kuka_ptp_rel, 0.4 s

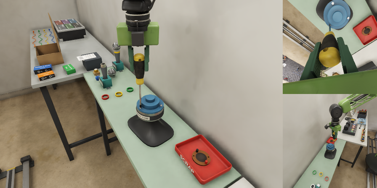R joints 5 38 77 0 65 153, 959 -81 277, 0 0 -100, 37 -93 0, 33. Torso joints 578. Base. Camera 504 -286 530, 75 33 -57, 39 -92 -2

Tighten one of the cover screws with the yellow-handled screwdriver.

PTP_REL {A1 0.05, A2 -0.14, A3 -0.68, A4 0.01, A5 1.02, A6 -0.35}
GRIP(0.0)
